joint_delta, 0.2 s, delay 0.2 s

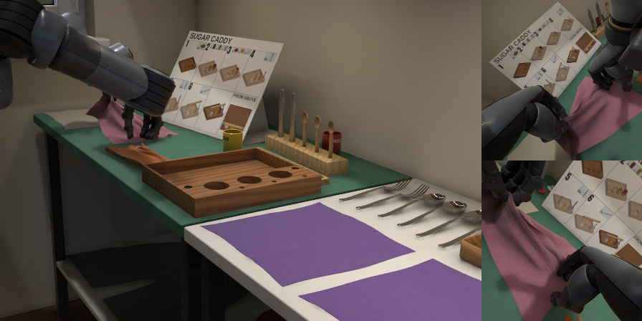R joints 53 32 -66 101 35 -86 79, 565 0 821, -17 1 -98, 98 -8 -17, 31, tips 17 24 124, 26 70 125, 6 71 125, -15 70 121. L joints 60 71 -69 115 59 -48 39, 600 155 896, 0 0 -100, -88 47 0, 0, tips 18 -43 122, 25 -58 123, 6 -51 125, -13 -51 121. Torso joints 601. Base. Camera -590 -1311 1264, 74 61 -29, 64 -77 2

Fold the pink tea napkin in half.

R507504509513500480504509t500496500i501510501m500502500r500503500 L500501500501501500499501t504467481i499516493m500513494r500500500 B500500500
